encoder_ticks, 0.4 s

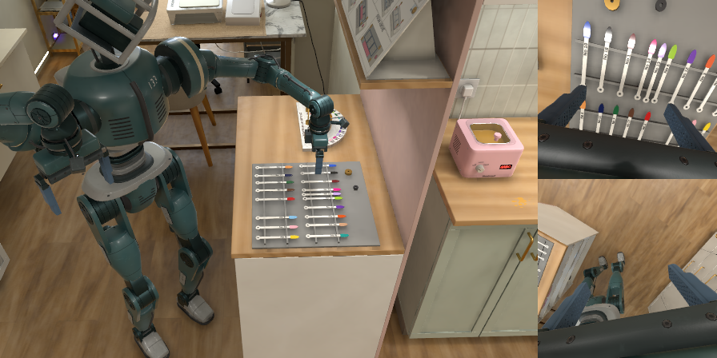R joints -15 132 41 99 -47 100 -146, 375 -300 506, 0 0 -100, 0 -100 0, 110. L joints 11 68 -13 99 70 -92 57, 391 461 127, 1 -3 -100, 70 -71 2, 110. Torso joints 490. Base. Camera 1137 -554 1191, -51 53 -68, 73 68 -1
1872,3549,2514,3171,1518,3181,382,110,2175,2818,1902,3169,2840,1003,2700,110,490,0,0,2048

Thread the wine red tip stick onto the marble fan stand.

1872,3549,2513,3171,1518,3181,382,110,2163,2824,1909,3168,2838,1004,2699,110,490,0,0,2048
